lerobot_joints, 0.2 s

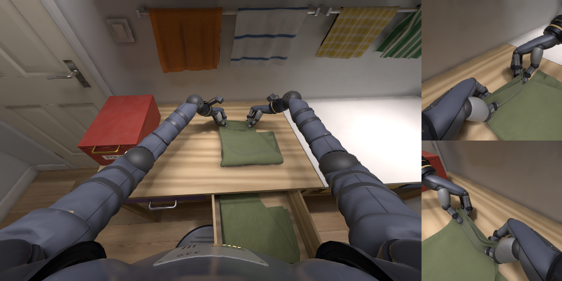R joints 53 29 -37 55 80 -72 -8, 649 -200 196, -32 42 -85, 90 42 -13, 1, tips 16 37 125, 22 53 127, 8 52 127, -13 47 122, -28 49 110. L joints 53 3 -44 57 57 -61 21, 641 -74 195, -30 -46 -84, -92 36 13, 0, tips 22 -47 121, 17 -61 126, 4 -54 123, -13 -51 121, -28 -54 109. Torso joints 679. Base. Head 0 52. Camera 125 0 728, 62 0 -79, 0 -100 0
{"right_j1.pos": 52.8, "right_j2.pos": 28.8, "right_j3.pos": -37.1, "right_j4.pos": 55.2, "right_j5.pos": 80.0, "right_j6.pos": -71.7, "right_j7.pos": -8.1, "right_grip.pos": 1, "right_thumb_x.pos": 16.3, "right_thumb_y.pos": 36.8, "right_thumb_z.pos": 125.2, "right_index_x.pos": 22.3, "right_index_y.pos": 53.2, "right_index_z.pos": 126.5, "right_middle_x.pos": 7.9, "right_middle_y.pos": 51.8, "right_middle_z.pos": 127.0, "right_ring_x.pos": -12.7, "right_ring_y.pos": 47.2, "right_ring_z.pos": 121.6, "right_little_x.pos": -27.8, "right_little_y.pos": 49.0, "right_little_z.pos": 109.6, "left_j1.pos": 53.2, "left_j2.pos": 3.2, "left_j3.pos": -44.4, "left_j4.pos": 57.0, "left_j5.pos": 56.9, "left_j6.pos": -60.9, "left_j7.pos": 21.4, "left_grip.pos": 0, "left_thumb_x.pos": 22.3, "left_thumb_y.pos": -47.3, "left_thumb_z.pos": 121.4, "left_index_x.pos": 17.0, "left_index_y.pos": -61.4, "left_index_z.pos": 126.2, "left_middle_x.pos": 3.7, "left_middle_y.pos": -53.6, "left_middle_z.pos": 123.2, "left_ring_x.pos": -12.5, "left_ring_y.pos": -51.3, "left_ring_z.pos": 121.4, "left_little_x.pos": -27.9, "left_little_y.pos": -53.6, "left_little_z.pos": 109.1, "t1.pos": 679.1, "forward.pos": 0.0, "left.pos": 0.0, "turn_left.pos": 0.0, "pan.pos": 0.1, "tilt.pos": 52.0}

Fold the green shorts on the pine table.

{"right_j1.pos": 53.2, "right_j2.pos": 28.1, "right_j3.pos": -37.1, "right_j4.pos": 53.6, "right_j5.pos": 79.9, "right_j6.pos": -71.5, "right_j7.pos": -9.1, "right_grip.pos": 0, "right_thumb_x.pos": 19.7, "right_thumb_y.pos": 75.9, "right_thumb_z.pos": 104.8, "right_index_x.pos": 18.3, "right_index_y.pos": 28.0, "right_index_z.pos": 114.5, "right_middle_x.pos": 4.8, "right_middle_y.pos": 38.9, "right_middle_z.pos": 119.8, "right_ring_x.pos": -12.6, "right_ring_y.pos": 47.7, "right_ring_z.pos": 121.5, "right_little_x.pos": -27.8, "right_little_y.pos": 49.9, "right_little_z.pos": 109.6, "left_j1.pos": 53.6, "left_j2.pos": 2.8, "left_j3.pos": -44.1, "left_j4.pos": 55.1, "left_j5.pos": 57.2, "left_j6.pos": -60.3, "left_j7.pos": 20.3, "left_grip.pos": 0, "left_thumb_x.pos": 20.2, "left_thumb_y.pos": -72.0, "left_thumb_z.pos": 106.7, "left_index_x.pos": 19.2, "left_index_y.pos": -37.5, "left_index_z.pos": 116.5, "left_middle_x.pos": 4.7, "left_middle_y.pos": -49.2, "left_middle_z.pos": 121.0, "left_ring_x.pos": -12.5, "left_ring_y.pos": -51.2, "left_ring_z.pos": 121.4, "left_little_x.pos": -27.7, "left_little_y.pos": -54.1, "left_little_z.pos": 109.1, "t1.pos": 679.1, "forward.pos": 0.0, "left.pos": 0.0, "turn_left.pos": 0.0, "pan.pos": 0.0, "tilt.pos": 52.0}
